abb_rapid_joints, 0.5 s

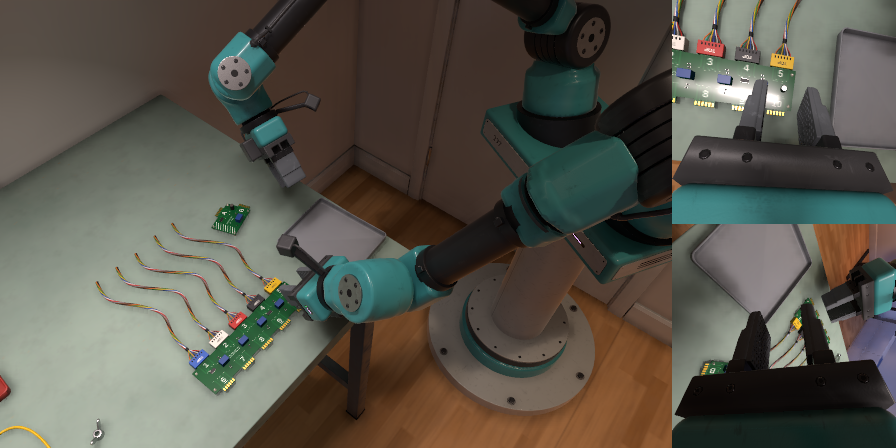R joints -9 53 71 25 72 -11, 681 -60 127, -28 64 -71, -10 72 69, 34. L joints 3 46 107 -96 -23 -144, 725 124 63, 40 -63 -67, -84 -54 0, 33. Camera 826 584 799, -21 -59 -78, -94 34 0
T_ROB_R: MoveAbsJ [-9.3,52.5,70.7,24.9,72.1,-10.8], vmax, fine, tool0;
T_ROB_R: g_MoveTo 33.9;
T_ROB_L: MoveAbsJ [3.4,46.3,107.2,-96.1,-22.5,-144.1], vmax, fine, tool0;
T_ROB_L: g_MoveTo 33.3;

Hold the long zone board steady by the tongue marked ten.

T_ROB_R: MoveAbsJ [-9.4,53.3,69.7,25.4,72.9,-8.1], vmax, fine, tool0;
